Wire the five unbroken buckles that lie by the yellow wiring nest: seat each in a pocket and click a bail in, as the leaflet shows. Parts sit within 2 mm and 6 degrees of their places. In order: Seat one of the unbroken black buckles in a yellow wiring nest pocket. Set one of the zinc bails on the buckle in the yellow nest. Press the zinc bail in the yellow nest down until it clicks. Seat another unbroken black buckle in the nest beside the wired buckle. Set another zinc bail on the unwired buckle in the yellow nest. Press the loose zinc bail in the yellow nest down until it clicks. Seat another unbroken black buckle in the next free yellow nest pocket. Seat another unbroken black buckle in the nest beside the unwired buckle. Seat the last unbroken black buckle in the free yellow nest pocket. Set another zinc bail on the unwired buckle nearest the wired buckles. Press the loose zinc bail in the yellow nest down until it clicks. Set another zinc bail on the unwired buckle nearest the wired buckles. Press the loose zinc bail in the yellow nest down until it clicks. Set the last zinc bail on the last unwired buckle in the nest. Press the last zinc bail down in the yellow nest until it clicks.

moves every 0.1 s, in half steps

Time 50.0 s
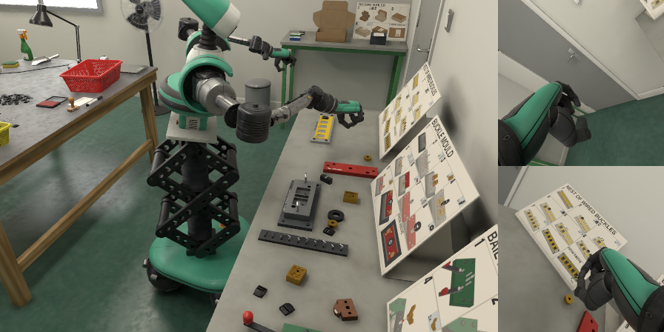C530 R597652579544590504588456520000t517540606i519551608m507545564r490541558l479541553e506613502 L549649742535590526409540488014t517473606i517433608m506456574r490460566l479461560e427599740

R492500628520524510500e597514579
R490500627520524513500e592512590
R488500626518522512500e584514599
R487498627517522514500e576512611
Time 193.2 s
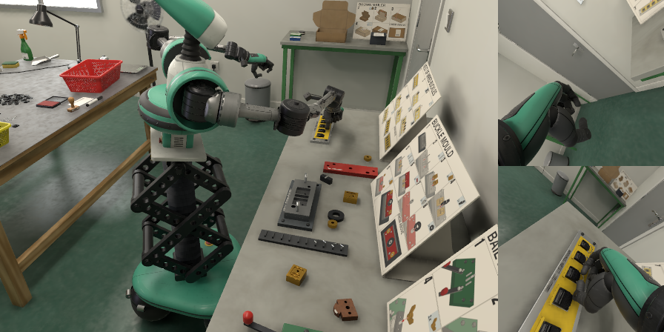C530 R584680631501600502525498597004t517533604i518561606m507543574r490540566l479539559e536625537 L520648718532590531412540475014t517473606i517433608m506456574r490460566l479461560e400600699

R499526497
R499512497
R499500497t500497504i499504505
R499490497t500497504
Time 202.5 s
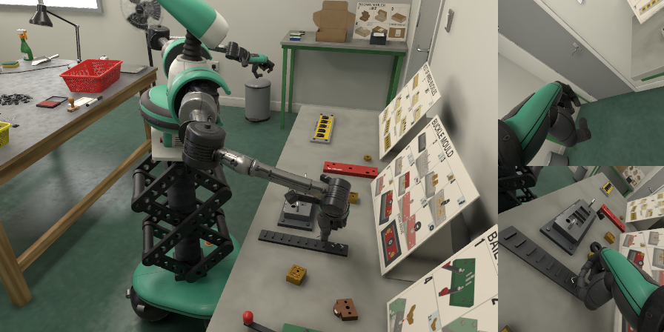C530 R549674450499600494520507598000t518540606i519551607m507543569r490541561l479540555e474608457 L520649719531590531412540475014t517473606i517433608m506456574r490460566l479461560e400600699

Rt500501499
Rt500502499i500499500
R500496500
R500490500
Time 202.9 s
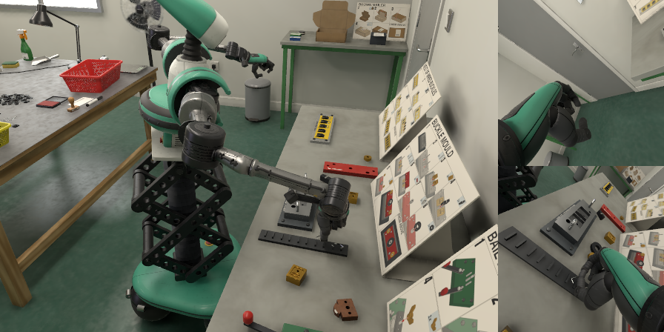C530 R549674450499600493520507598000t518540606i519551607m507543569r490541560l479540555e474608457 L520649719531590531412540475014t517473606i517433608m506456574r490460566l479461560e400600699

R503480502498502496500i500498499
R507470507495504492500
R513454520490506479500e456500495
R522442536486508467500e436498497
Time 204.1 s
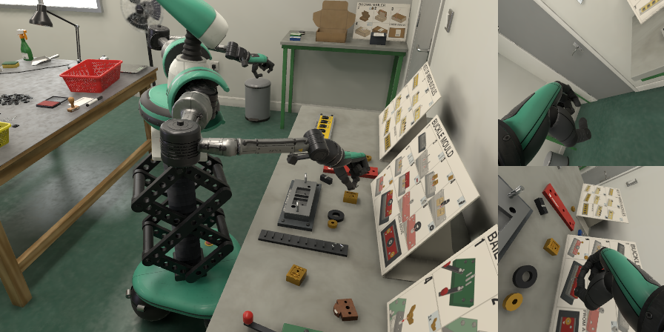C530 R578654482550585480553488584000t518540606i520550607m506544566r490542559l478541553e462606457 L520649719531590531412540475014t517473606i517433608m506456574r490460566l479461560e400599699

R572502584524520477500
R561502575522516481500
R554502568521516482500
R544504569520514487500e547522504
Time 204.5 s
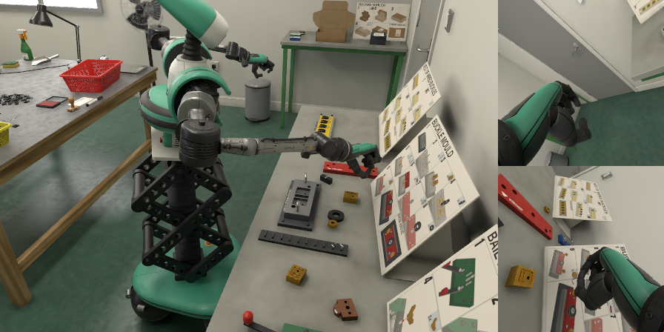C530 R592654498559580486560468573000t518540606i520550607m506544565r490542558l478541552e473606457 L520649719531590531412540475014t517473606i517433608m506456574r490460566l479461560e400599699

R538502570521512490500
R534502572521514490500
R531498582524516492500
R524498592528516494500
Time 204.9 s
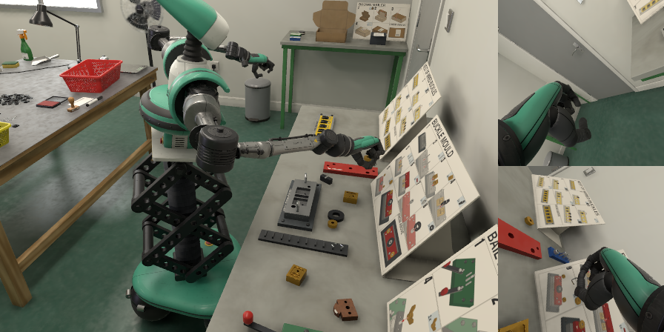C530 R599655514563577492564454561000t518540606i520550607m506544565r490542558l478541552e483611459 L520649719531590531411540475014t517473606i517433608m506456574r490460566l479461560e400600699

R523498605534516496500e571504522
R523498615537518495500e581502533
R520496620537520498500e587504542
R515502621537520502500e587512549
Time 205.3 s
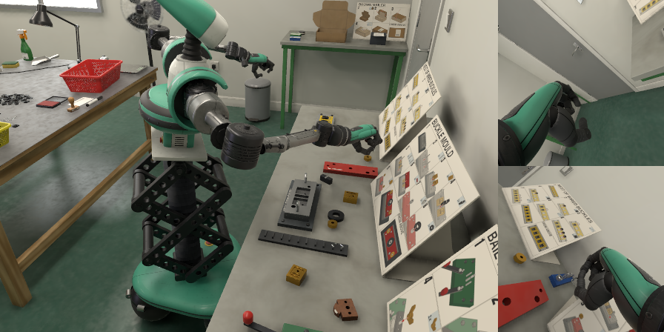C530 R604654537564576503569440540000t518540606i520550607m506544565r490542558l478541552e499612465 L520649719531590531412540475014t517473606i517433608m506456574r490460566l479461560e400599699

R503500621536520507500e585514557
R490498619534520510500e580512564
R475498620531520515500e575508568
R464498619529522518500
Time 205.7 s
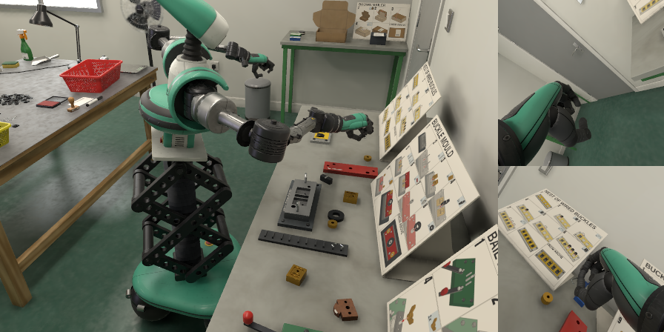C530 R602654562560579513578438514000t518540606i520550607m506544565r490542558l478541552e516614478 L520649719531590531412540475014t517473606i517433608m506456574r490460566l479461560e400600699

R458498618528522523500
R456498617527522525500
R459498616524522525500e559512600
R460500614523522524500e553508610
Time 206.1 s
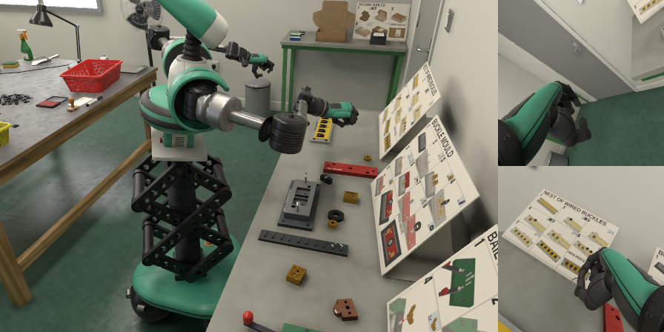C530 R593654586549585520587452490000t518540606i520550607m506544565r490542558l478541552e529618496 L520649719531590531412540475014t517473606i517433608m506456574r490460566l479461560e400600699

R461508608518522528500e543508611
R466522597512520534500e532512609
R473540583505516541500e522514600
R480554568496514547500
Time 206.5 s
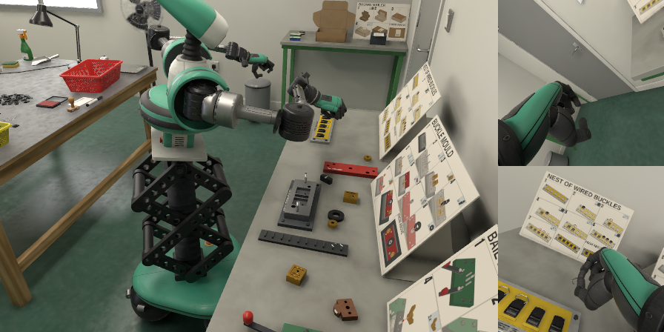C530 R586659607532592522593474473000t518540606i520550608m506544565r490542558l478541552e536620518 L520649719531590531412540475014t517473606i517433608m506456574r490460566l479461560e400600699

R485560557493510548500
R489560550491508544500
R491548537492506535500
R494532525494504525500e499496547
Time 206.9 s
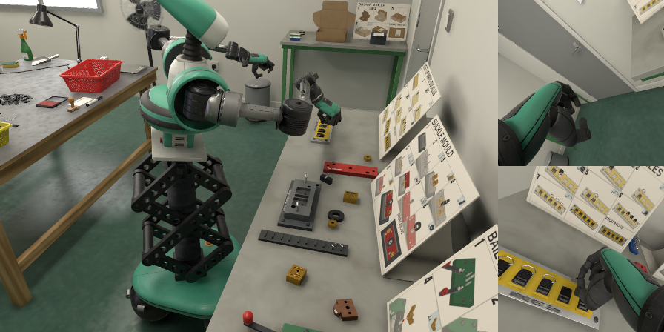C530 R582671617503599515595502468000t518540606i520550608m506544565r490542558l478541552e536624535 L520649719531590531412540475014t517473606i517433608m506456574r490460566l479461560e400600699

R497516512497504512500e499490523
hold
R500500500500500500500i500497498
Rt500503499i500498499m500500501r500500501l501499501
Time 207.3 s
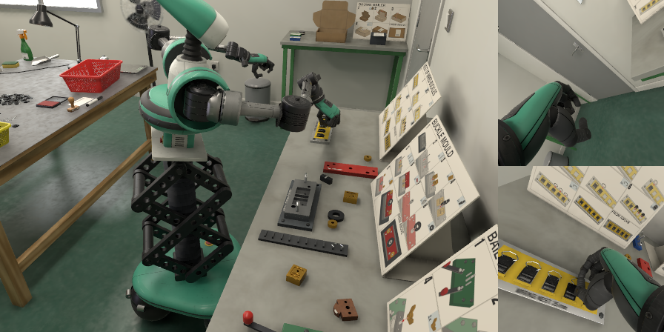C530 R582673619498599514594507466000t517540606i520550608m506544565r490542558l478541552e536622538 L520649719531590531412540475014t517473606i517433608m506456574r490460566l479461560e400600699

Rm500500502r500499502
R500502500500502500500m500500503l500499502
R500508500500506500500
R500514500500510500500
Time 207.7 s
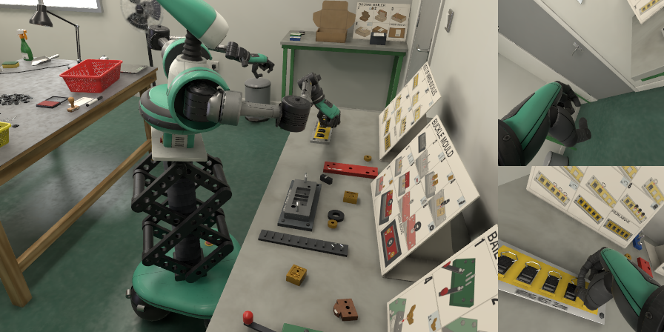C530 R582674619498599514593507464000t517540607i519550608m507544567r490541560l478540554e536623539 L520649719531590531412540475014t517473606i517433608m506456574r490460566l479461560e400600699

R503520499500512500500
R503520499500510500500
R500518500500506500500
R500512500500504500500
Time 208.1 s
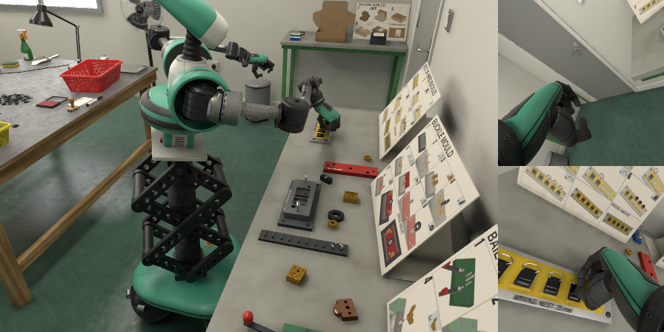C530 R582678619499599514591507458000t517540607i519550608m507544568r490541560l478540554e535625541 L520649719531590531412540475014t517473606i517433608m506456574r490460566l479461560e400600699

R501508498
hold
hold
hold
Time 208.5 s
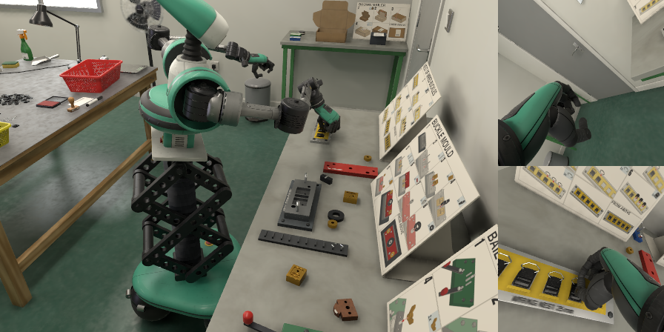C530 R582679619499599514590507457000t517540607i519550608m507544568r490541560l478540554e535625541 L520649719531590531412540475014t517473606i517433608m506456574r490460566l479461560e400600699

R499500502
hold
hold
hold
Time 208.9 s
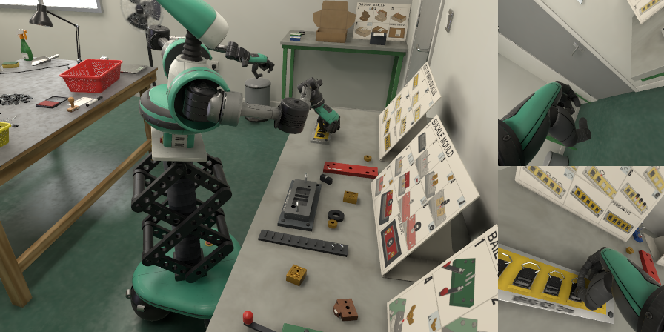C530 R582679619499599514590507457000t517540607i519550608m507544568r490541560l478540554e535625541 L520649719531590531412540475014t517473606i517433608m506456574r490460566l479461560e400600699

Rt500501499i500499499
Rt500499500i500499500
R500498500i500501500
Rt500498500i500502500
Rt500497500i500503500
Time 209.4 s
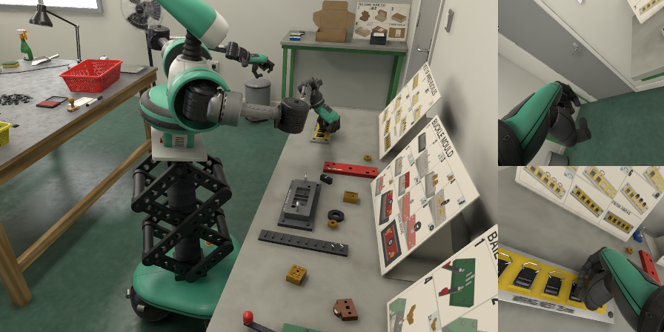C530 R582679619499599514590507457000t517539607i519551608m507544568r490541560l478540554e535625541 L520649719531590531412540475014t517473606i517433608m506456574r490460566l479461560e400600699

Rt500497500i499503501
Rt500495500i499504500
R500500500i500503500
Rt500495501
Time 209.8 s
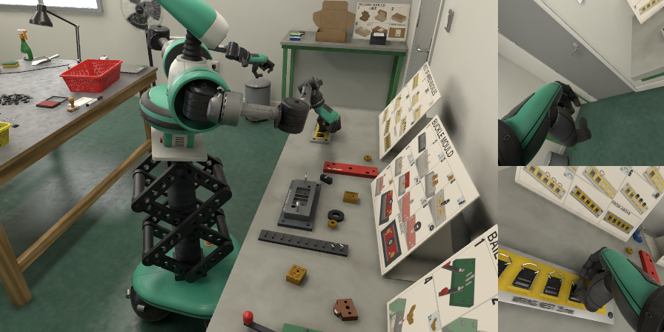C530 R583679619499599514590507457000t517537605i519555608m507544568r490541560l478540554e535625541 L521649719531590531411540475014t517473606i517433608m506456574r490460566l479461560e400600699

Rt500495502
hold
R499498502
R499496502t500495502
R497494501t500496502
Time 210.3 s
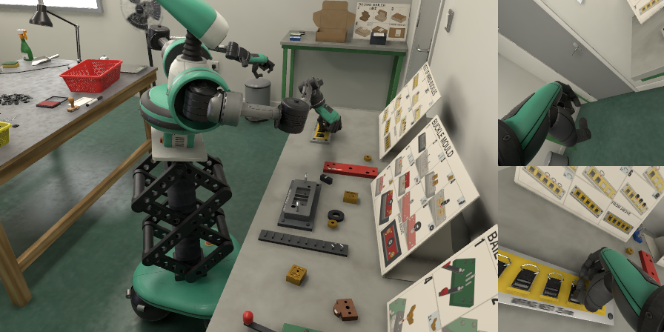C530 R583679619499599514590507457000t517535606i519556608m507544568r490541560l478540554e535625541 L521649719531590531411540475014t517473606i517433608m506456574r490460566l479461560e400600699

R497492501
R497490501
R496488502498492499500t500496502
R496486502498476496500t500496502
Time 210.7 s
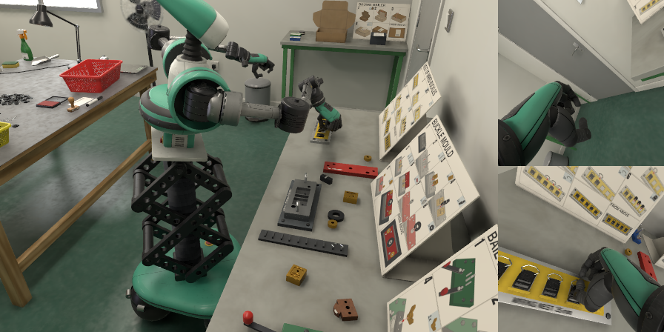C530 R583677619499599513591507459000t517535606i519556608m507544568r490541560l478540554e535624541 L520649719531590531412540475014t517473606i517433608m506456574r490460566l479461560e400600699

R496488502497456493500
R497490501497436491500t500502500i499502500m500500502r500500502l500500502e507486448
R498494499495424490500t500505499m500499504r500498503e506484439
R497494501494418491500i499501500m500499505r500498503l500500503
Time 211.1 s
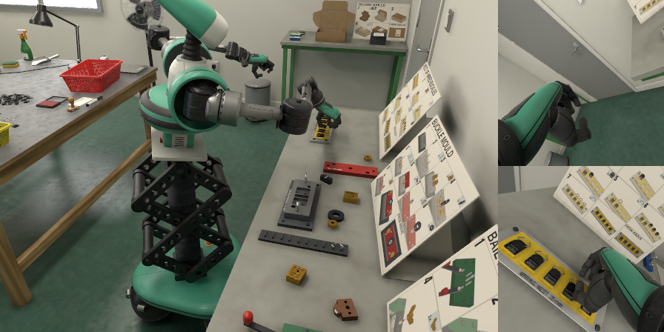C530 R582675619499600510600501499002t517534608i519557608m507544570r490541562l478540556e537622531 L520649719531590531412540475014t517473606i517433608m506456574r490460566l479461560e400600699

R496496502495414492500t500503499r500499503
R498496503495414492500m500500502
R497496501494414494500m500500502r500500502l501500501e498490458
R497496501496414495500r500500502
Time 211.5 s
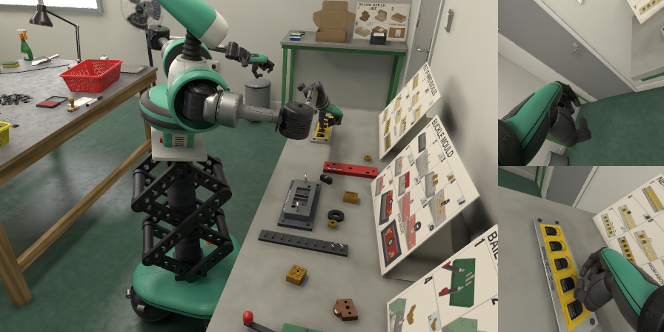C530 R581675619500600504583498556000t517537607i518557608m507543573r490540565l478540558e536621522 L520649719531590531412540475014t517473606i517433608m506456574r490460566l479461560e400600699

R499494502496416495500
R499496502497418498500r500501501l500499501
R499496502496428500500
R499496502498448499500
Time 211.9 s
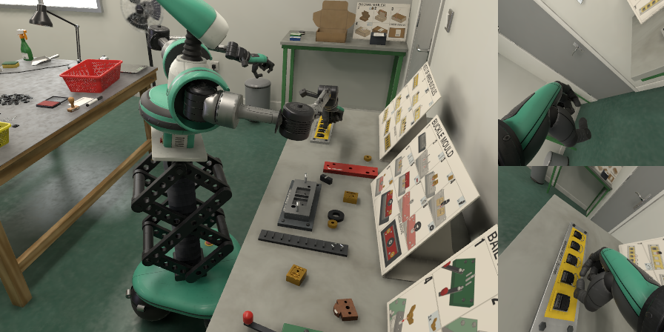C530 R581674619500600501539500592000t517537607i518557608m507543574r490540566l478539559e536621521 L520649719531590531412540475014t517473606i517433608m506456574r490460566l479461560e400600699

R499498502500468500500
hold
R498500499
hold
